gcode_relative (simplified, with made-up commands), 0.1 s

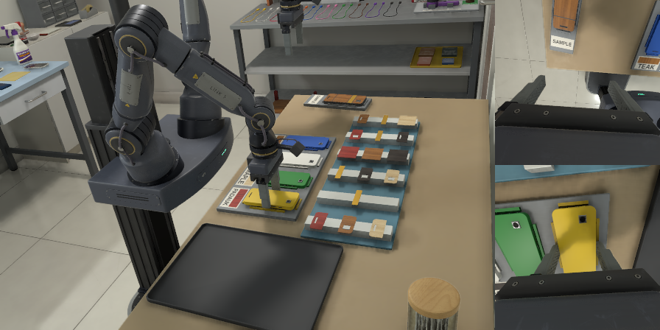R 440 -196 32, 0 0 -100, 1 -100 0, 63. L 332 384 228, 0 0 -100, 1 -100 0, 110. Base. Camera 866 -1118 712, -40 77 -50, 91 38 -14

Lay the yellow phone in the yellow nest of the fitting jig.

T1 G91 G1 X0.2 Y0.2 Z-1.3 A0.0 B0.0 C0.0 S54.7
